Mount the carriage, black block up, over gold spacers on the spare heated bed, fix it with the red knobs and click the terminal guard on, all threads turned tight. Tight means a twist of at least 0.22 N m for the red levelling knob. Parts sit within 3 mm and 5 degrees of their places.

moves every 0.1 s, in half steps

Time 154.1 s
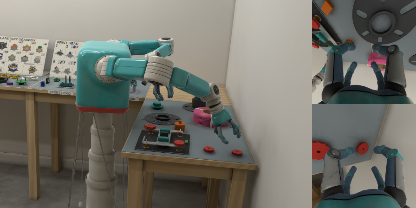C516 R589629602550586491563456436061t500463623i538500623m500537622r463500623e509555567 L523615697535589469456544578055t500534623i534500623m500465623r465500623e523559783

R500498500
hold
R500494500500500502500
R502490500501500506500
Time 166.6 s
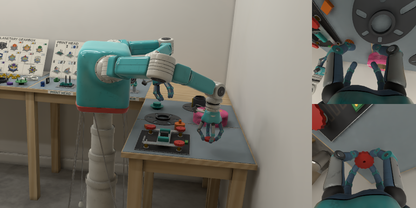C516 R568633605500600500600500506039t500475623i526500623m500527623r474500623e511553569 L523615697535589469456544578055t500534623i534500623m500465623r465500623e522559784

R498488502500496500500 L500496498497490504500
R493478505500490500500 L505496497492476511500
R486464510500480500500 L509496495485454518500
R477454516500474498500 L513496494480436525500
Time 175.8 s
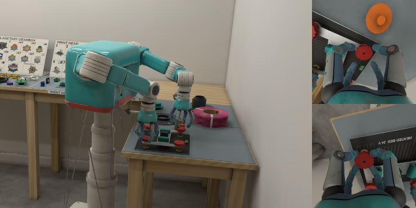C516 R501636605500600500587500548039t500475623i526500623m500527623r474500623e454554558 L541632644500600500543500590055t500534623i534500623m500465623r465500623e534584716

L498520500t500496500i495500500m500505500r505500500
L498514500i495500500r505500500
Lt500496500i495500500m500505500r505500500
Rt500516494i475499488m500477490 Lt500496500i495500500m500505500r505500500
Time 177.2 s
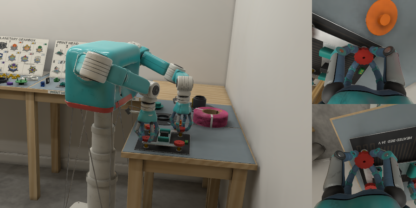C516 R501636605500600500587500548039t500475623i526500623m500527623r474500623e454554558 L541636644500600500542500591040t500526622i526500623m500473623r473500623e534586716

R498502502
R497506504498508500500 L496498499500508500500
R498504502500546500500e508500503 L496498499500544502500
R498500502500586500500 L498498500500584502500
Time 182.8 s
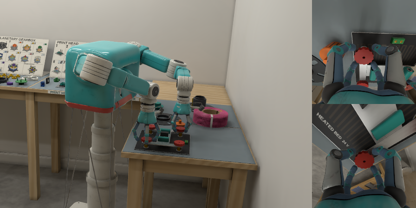C516 R501637605500600499515499401053t500467623i533500623m500533623r466500624e454556557 L541636643500600500573500432053t500533623i533500623m500467623r466500623e536581716

R500498502500390500500 L498496502500390498500
R498496502500392500500 L498498500500392500500
R498498500500390500500 L498498500500390500500
R498498500498390500500e500494500 L498498500500388500500
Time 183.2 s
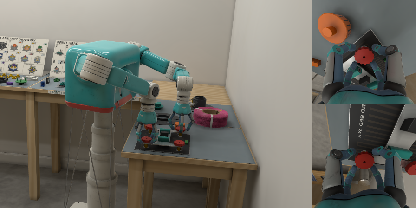C516 R501637606500600500577500436053t500467623i533500623m500533623r466500624e454555557 L540636643500600500600500497053t500533623i533500623m500467623r466500623e535583716

R498498500498390500500 L500498502500390500500
R500496502498388500500 L500498502500390498500
R500496500500390502500t500505500i496500500m500496500r505500500 L498496500500392498500t500495500i496500500m500504500r504500500
R498498500500390502500m500495500r506500500e504494503 L498496500500390500500t500494500i495500500r505500500
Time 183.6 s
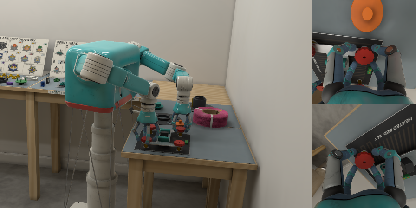C516 R501637605500600500599500514052t500468623i533500623m500533623r467500624e455555558 L540636643500600500570500572052t500532623i533500623m500467623r467500623e534585716

R498498502498398500500t500505500i496500500r506500500 L500498502500398500500t500494500m500504500r505500500
R498496502498436500500t500505500i496500500m500495500r506500500 L498498502500434500500t500495500i495500500m500504500r505500500
R498496500500478500500i496500501m500501500 Lt500499499i495500500m500504500r505500500
R498498500i496500500r501500499 Lt500496499i496500499m500503499r504500499
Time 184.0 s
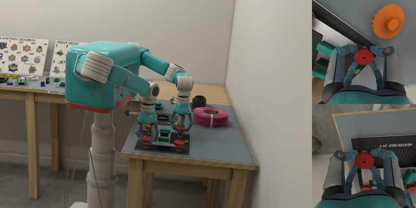C516 R501637605500600500581500559043t500474624i528500623m500530623r472500624e455554558 L541636644500600500527500596043t500528624i528500623m500471623r472500624e534587716

Rt500506497i492500497m500489496r511500496 Lt500489496i488500496m500512496r513500495
R500498502500508500500t500511495i485500493m500482493r518500492 L498498500500508500500t500482493i479500491m500521491r522500490
R500498502500546500500t500512495i484500493m500481493r520500492 L498496500500546500500t500481492i477500489m500524490r525500488
R498496502500586500500t500513495i482500493m500481493r521500491 L498496500500588500500m500523490r524500489
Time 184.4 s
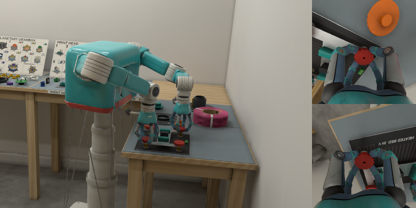C516 R501637605500600500593500538039t500475623i526500622m500528622r473500623e455554558 L541636644500600500549500587039t500526623i526500623m500473622r473500623e534586716

R498496502500604498500t500515494i480500492m500479492r523500490e500500500 L498496500500606500500m500522490
R498496500502608498500t500516493i478500490m500476490r525500488 L498496500500608502500
R498496500502610498500 L496496499500610502500e500496500
R498496500500610500500 L496496499500610500500
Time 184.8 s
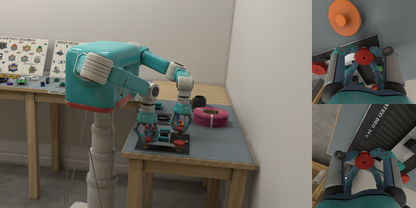C516 R501638606500600500595500469039t500475623i526500622m500527622r474500623e454555558 L541636644500600500594500534039t500526623i526500622m500473622r473500623e535584716

R498496500500612500500 L496496499500612500500
R498496500502610498500e498496500 L498496500500610500500
R498496500502610498500 L498496502500610502500
R498496500500610500500 L498496502500610502500
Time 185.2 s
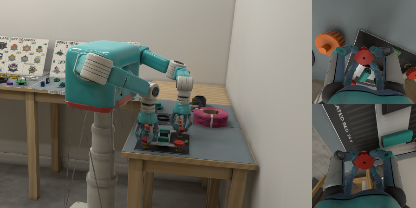C516 R501638606500600500541500409039t500475623i526500622m500527622r474500623e454555557 L541636643500600500588500453039t500526623i526500622m500473622r473500623e535582716

R498496500500610500500 L498496502500610502500
R498496500500612500500 L498496502500612500500
R496496499500610498500e498498500 L498496502500610500500
R496496499500610498500 L498496502500610500500
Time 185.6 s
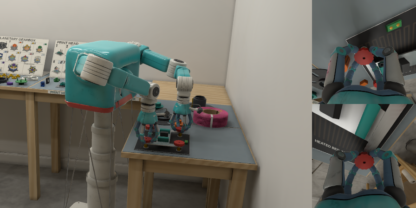C516 R501638606500600500451500413039t500475623i526500622m500527622r474500623e455556557 L541636643500600500515500401039t500526623i526500622m500473622r473500623e536580716

R496496499502610500500 L498496502500612500500
R496496499502610500500 L498496502500610500500e502500502
R496496501500610500500i478499489m500477490r524499489 L497496504500610502500
R496496501500610500500e500500500 L499496504500610502500
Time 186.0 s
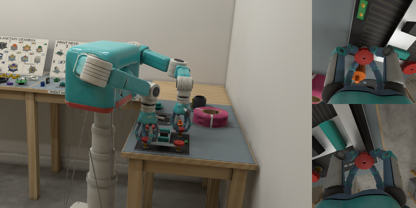C516 R501638605500600500403500476039t500475623i526500622m500527622r474500623e454557557 L540637643499600499437499422039t500526623i526500622m500473622r473500623e536579716

R496496501500610498500 L500496502500610500500
R496496501500610498500i478499490r524499489 L500496502500610500500
R496496501502610500500i478499490r524499489 L500496502500610500500
R496496501502610500500i478499490r524499489e502500502 L500496502500610500500
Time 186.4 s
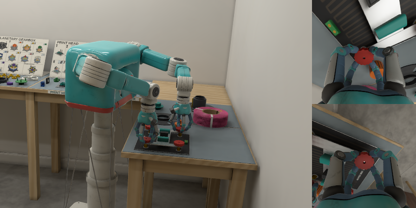C516 R501638605500600500417500556039t500475623i526500622m500527622r474500623e453558557 L540637643499600500400499494039t500526623i526500622m500473622r473500623e536578716

R495496503500610500500i478499490r524499489 L500496502500610500500
R495496503500610500500i478498490r524498489 L500496502500610500500
R498496502500610500500i478498490r524498489 L500496502500610500500
R498496502500608500500t500513495i483499493m500482494r519499493e502500500 L500496502500610500500t500486494i483501493m499517493r518501492
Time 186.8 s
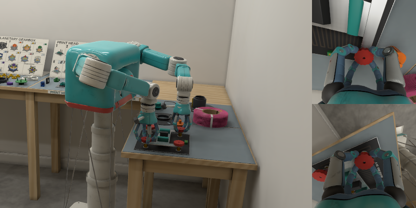C516 R501638605499600500485500599039t500475623i526500622m500527622r474500623e453559557 L540637643500600500428500569039t500526623i526500622m500473622r473500623e536576716

R498496502500610498500t500504498i494500498m500494498r507500498 L500496500498610500500t500495498i494500498m500506498r506500498
R500496502500602498500t500499500i501500500m500501500r499500500 L500496500498602500500t500501500i501500500m500499500r499500500
R500496502502564500500t500498500i502500500m500502500r498500500 L500496500500564500500t500502500i502500500m500498500r498500500
R500496502502524500500t500497500i503500500m500503500r497500500 L500496500500524500500t500503500i503500500m500497500r497500500
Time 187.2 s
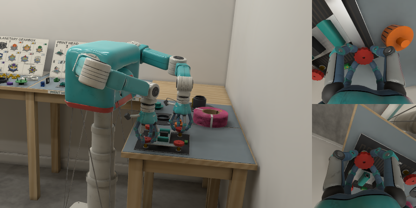C516 R501637605500600500542500591044t500472623i528500623m500529623r471500623e453559557 L540636643500600500479500598044t500529623i529500623m500471623r471500623e536576716

Rt500497500i504500500m500504500r496500500 Lt500503500i503500500m500496500r496500500
Rt500494500i505500500m500504500r496500500 Lt500505499i505500500m500496500r496500500
Rt500496500m500502500
R498498500498492500500t500497500m500501500r498500500 L498498500500492500500t500502500i502500500
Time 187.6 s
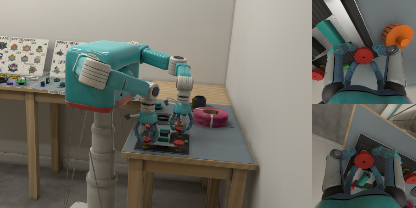C516 R501637605500600500542500591052t500467623i533500623m500533623r467500623e453559556 L541636643500600500478500598053t500534623i534500623m500467623r467500623e536576716

R498498500498454500500 L498498502500454500500e500510500
R500498500500414500500 L498498502500414500500r499500500
R500498500500394500500e500492500 L498498500500394500500
R498498502498390500500 L498496500502392498500
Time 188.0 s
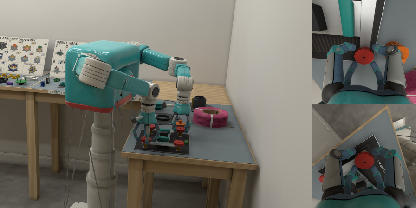C516 R501638605500600500480500598053t500466623i534500623m500533623r467500623e453558557 L541636643500600500425500566053t500533623i534500623m500467623r466500623e536577716

R498496502498390500500 L498496502502390498500
R498496500498390500500 L498498502500390498500
R498498500498390500500e500494500 L500498500498388500500
R498498502500390502500 L500496500498390500500
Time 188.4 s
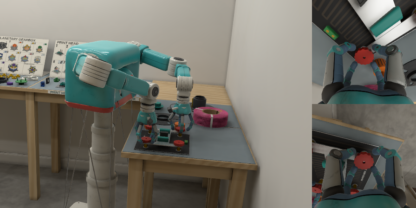C516 R501638605500600500414500551053t500466623i534500623m500533623r467500623e454558557 L541636643500600500401500488053t500533623i534500623m500467623r466500623e536577716

R500496502500390502500 L498496502500390500500
R498498500498390500500 L498498502502390500500e498512500
R498498500498390500500e500494500 L498498500500392498500
R498498500500390500500 L498498500500390498500
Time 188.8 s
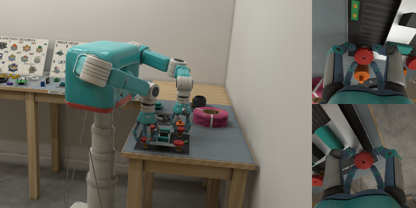C516 R501638605500600499404500471053t500466623i534500623m500533623r467500623e454557557 L540636643500600500441500420053t500533623i534500623m500467623r466500623e536579716

R500496500500390500500 L500496502500390500500
R498498500500390500500e500494500 L498498502500390500500
R498498502498390500500 L498498500500390498500
R500496502498390500500 L498496500500390498500
